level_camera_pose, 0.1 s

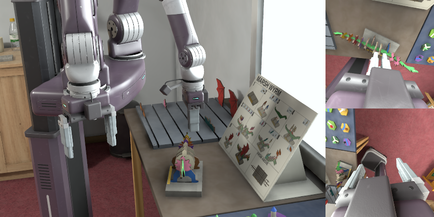R -181 431 932, 0 100 0, -85 0 -53, 94. L 74 548 1296, 0 100 -1, 15 -1 -99, 13. Base. Camera 719, -1 35 94, 100 4 0
R455608483500600500415500447094 L518637574500600499515499401013 B500500500

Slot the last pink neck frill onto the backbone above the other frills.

L520637588501600500527500404023
